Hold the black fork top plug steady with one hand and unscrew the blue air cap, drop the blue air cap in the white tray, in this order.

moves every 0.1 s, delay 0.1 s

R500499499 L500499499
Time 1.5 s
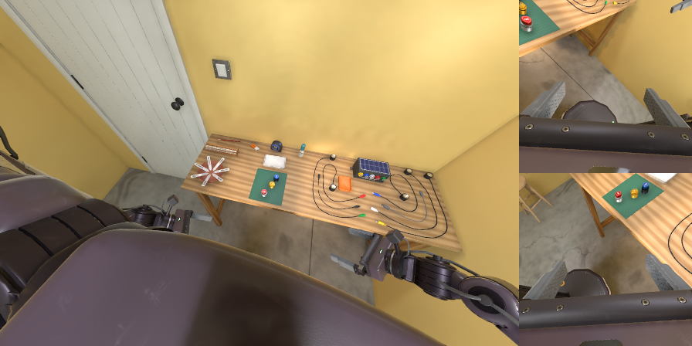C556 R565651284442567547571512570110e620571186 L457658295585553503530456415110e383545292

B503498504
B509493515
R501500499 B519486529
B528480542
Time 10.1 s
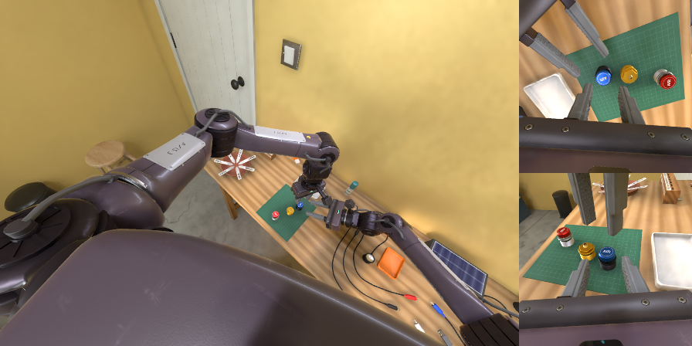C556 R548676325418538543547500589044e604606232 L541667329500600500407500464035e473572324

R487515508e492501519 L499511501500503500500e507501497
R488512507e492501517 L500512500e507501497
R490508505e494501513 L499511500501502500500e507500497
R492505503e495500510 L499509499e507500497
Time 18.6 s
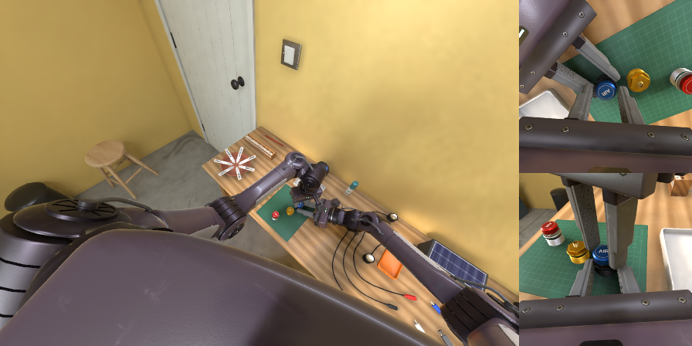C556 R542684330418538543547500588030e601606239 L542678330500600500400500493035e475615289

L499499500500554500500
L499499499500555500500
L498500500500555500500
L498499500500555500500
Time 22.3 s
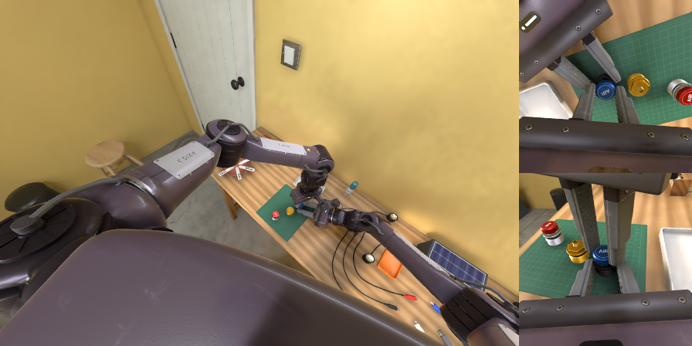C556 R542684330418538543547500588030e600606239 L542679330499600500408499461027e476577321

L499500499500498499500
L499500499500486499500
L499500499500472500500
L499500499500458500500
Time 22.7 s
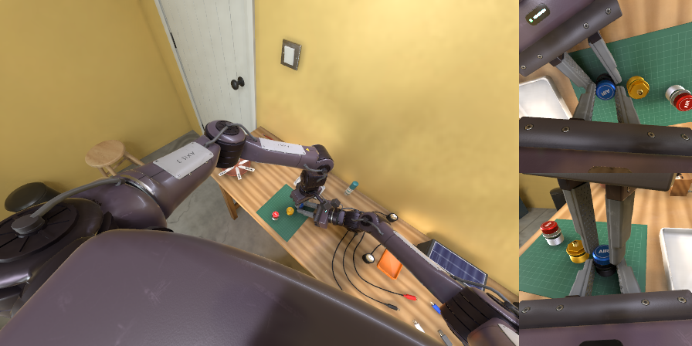C556 R542684330418538543547500588030e601606239 L542679330500600500418500443027e476579321

L499500499500449500500
L499500499500445500500
L499500499500445500500
L499500499500445499500
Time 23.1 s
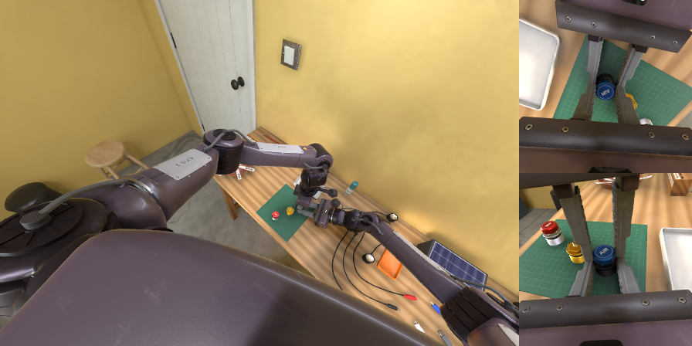C556 R542684330418538543547500588030e601606239 L542679330499600500483500401027e474584319

L499500499500444499500
L499500499500444500500
L499500499500444500500
L499500499500444500500
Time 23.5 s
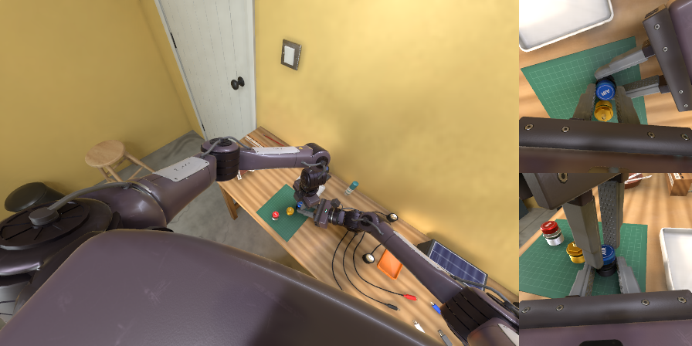C556 R542684329418538543547500588030e601606239 L542679330500600500562500421027e472589317

L499500500500445500500
L499500500500445500500
L499500500500444500500
L499500499500444500500
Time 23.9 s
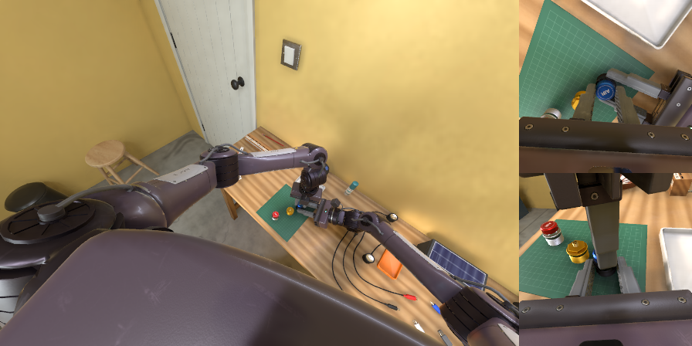C556 R542684330418539543547500588030e600606239 L542679330500600500600500493027e472594314

L499500499500444500500
L499500499500445500500
L499500499500445500500
L499500499500444500500
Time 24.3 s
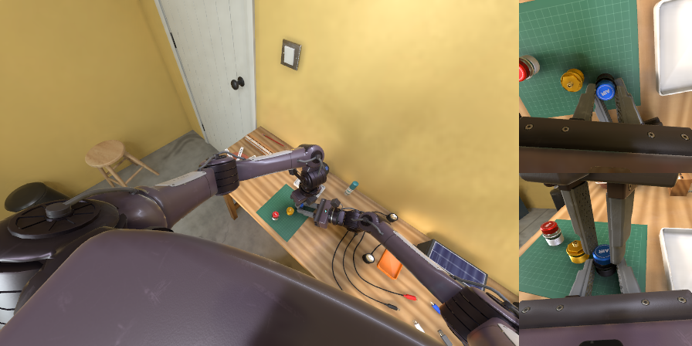C556 R542684330418538543547500588030e600606239 L542679330500600500572500569027e471598311

L499499499500444500500
L499499499500445500500
L499500500500445500500
L499500500500444500500
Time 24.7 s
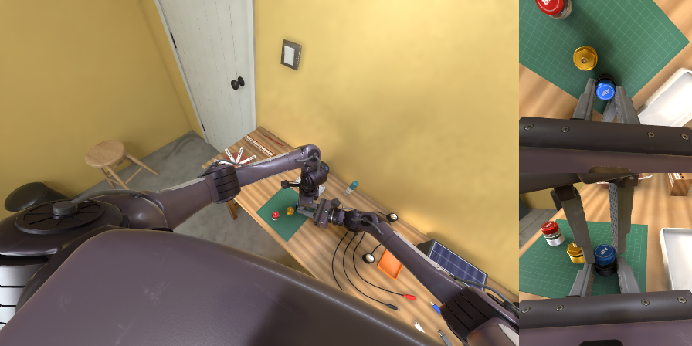C556 R542684330418539543547500588030e601606239 L542679330500600500497500600027e472602308

L499499499500445500500
L499499499500445500500
L499499499500444499500
L499499499500444499500
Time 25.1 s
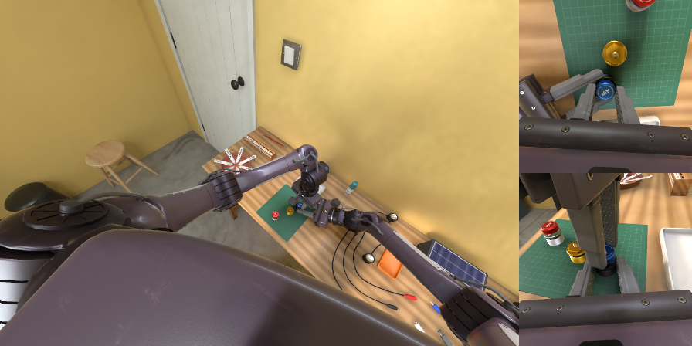C556 R542684330418539543547500589030e600606239 L542679330499600500424499565027e472606303

L499499499500445499500
L499499499500446499500e505511484
L500499499500447499500e506517474
L500499499500454499500e505518468
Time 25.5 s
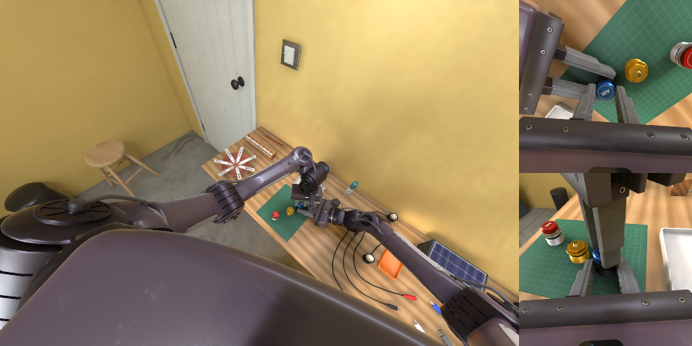C556 R542684330418539543547500589030e601606239 L542678330500600500401500488027e474612295

L499499499500465500500e502515471
L498499499500480500500
hold
hold
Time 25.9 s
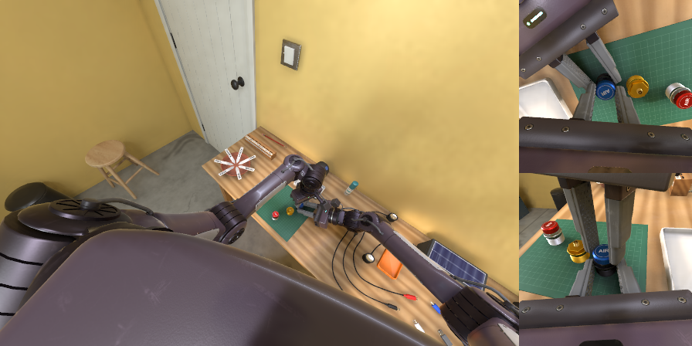C556 R542684330418539543547500588030e601606239 L542678330499600500410499455027e475616287

hold
L499499499500500499514
L499499499500500499508
hold
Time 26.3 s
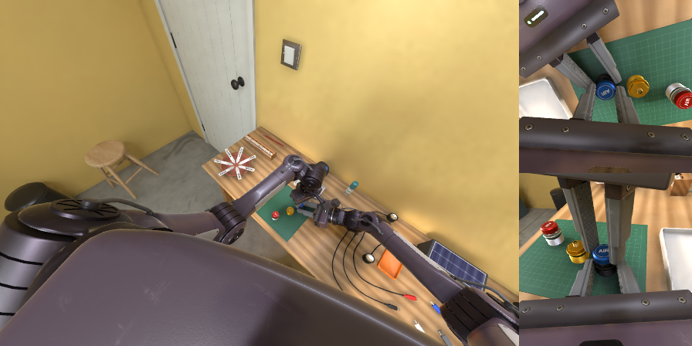C556 R542684330418539543547500588030e601606239 L542678330500600500410500455027e475616286

hold
hold
hold
L499499499500502500500
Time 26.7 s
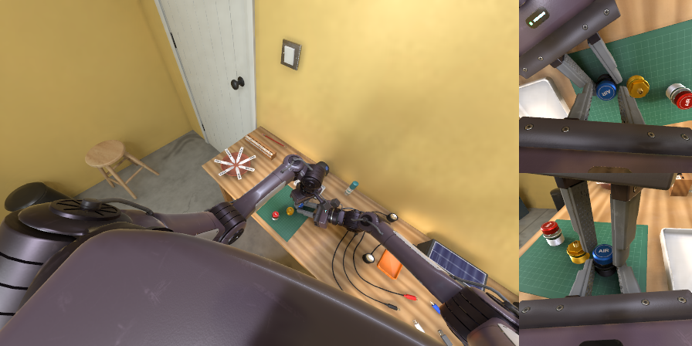C556 R542684330418538543547500589030e600606239 L542678330500600500410500456035e475616286

L499500499500514500500e500499502
L499499499500528500500e500499502
L498500499500541500500e500499503
L498500499500551500500e500499503
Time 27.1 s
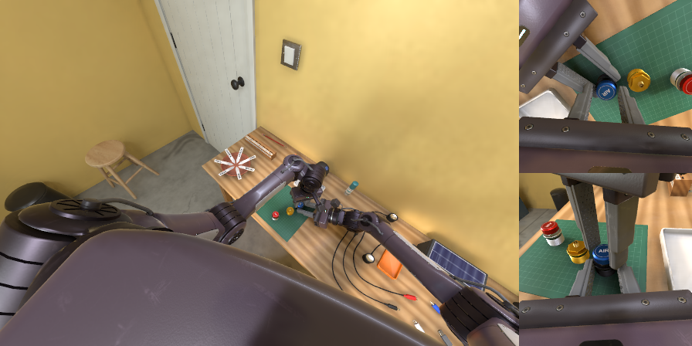C556 R542684330418538543547500588030e600606239 L542679330500600500400500493035e475617286

L498499499500555500500e500499502
L499499498500555500500e500499502
L499499499500554500500e500499503
L499499500500555500500e501498505
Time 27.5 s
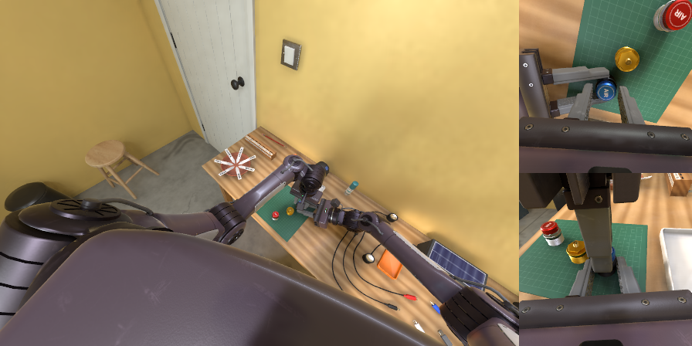C556 R542684330418538543546500589030e600607239 L542679330500600500427500569035e474617286

L498499500500555500500e501498504
L498499499500555500500e500499502
L499499499500555499500e500499501
L499499499500555500500e500499503
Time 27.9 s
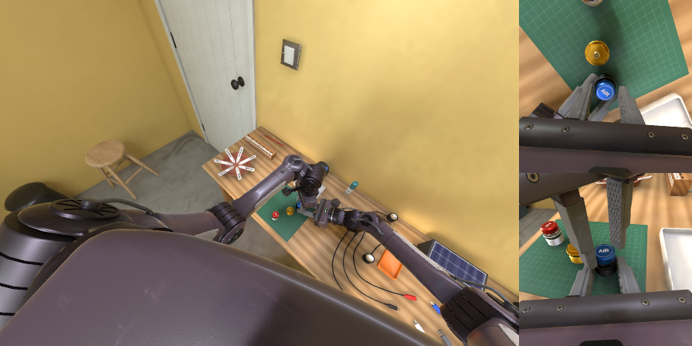C556 R542684330418538543547500588030e600606239 L542679330500600500503500600035e475617286

L498500499500555500500e500498504
L499499499500555500500e500498504
L498499500500555500500e500499503
L499499500500555499500e500500502
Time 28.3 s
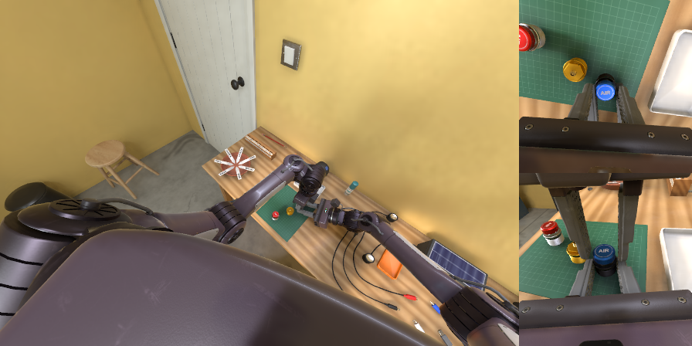C556 R542684330418538543547500588030e600606239 L542679330500600500576500565035e475616287

L499499499500554499500e500500501
L499499498500555499500e500498503
L499499497500555500500e501498504
L499499499500555500500e501498503
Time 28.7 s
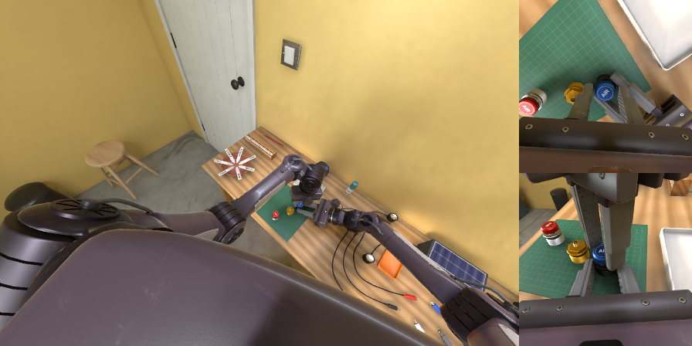C556 R542684330418538543547500588030e601606239 L542679330500600500599500488035e475616287

L500499499500555500500e500499502
L499500499500555500500e499499502
L498499500500555499500e500499504
L498499500500555499500e500498505
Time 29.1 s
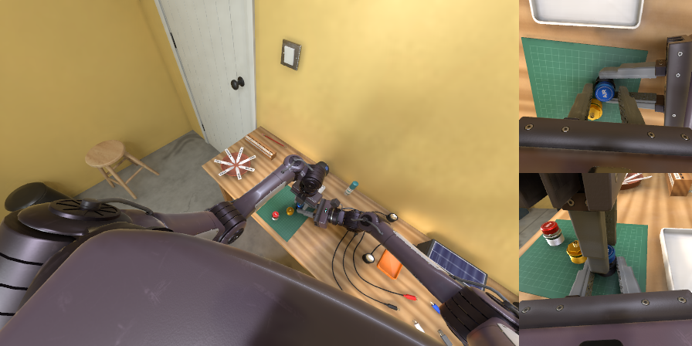C556 R541684329418538543546500589030e600607239 L543679330500600500558500418035e475616287

R503500501 L497500499500555500500e501495509
L499499498500555500500
L499500499500555500500
L498499500500552500500
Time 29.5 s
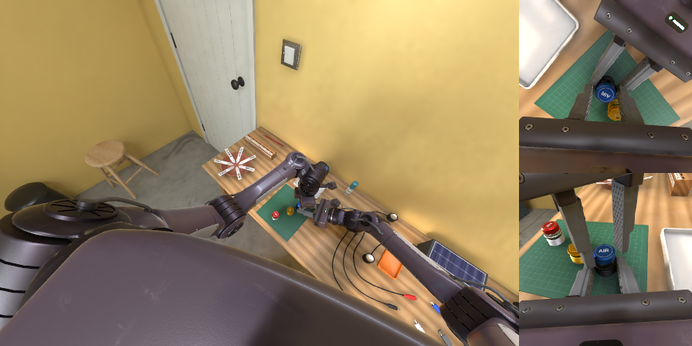C556 R541684330418538543547500589030e600607239 L543679330500600500478500402035e474613294

L497499499499541500500
L498499499499529500500
L499498499500523500500e498486520
L500498500500522499500e496475531
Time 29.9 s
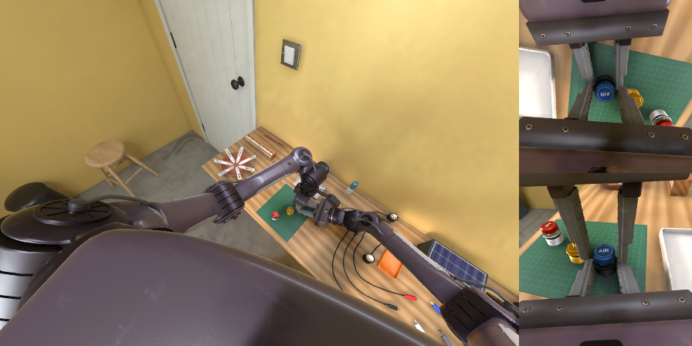C556 R542684330418538543547500588030e601606239 L542679330500600500433500426035e473608301

L499498500500522499500e497466536
L499498500500521500500e501459535
L499499499500521500500e506455531
L499499498499519500500e509457524
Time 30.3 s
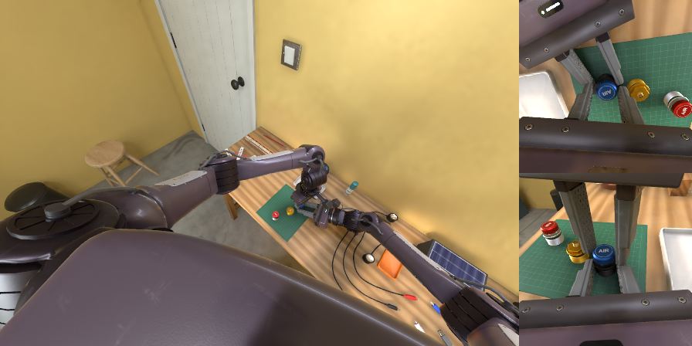C556 R542684329418538543547500588030e601606239 L543679330500600501413500452035e473592315

L498499496499512500500e507473513
L499499496e504490504
hold
L499500498500500500465
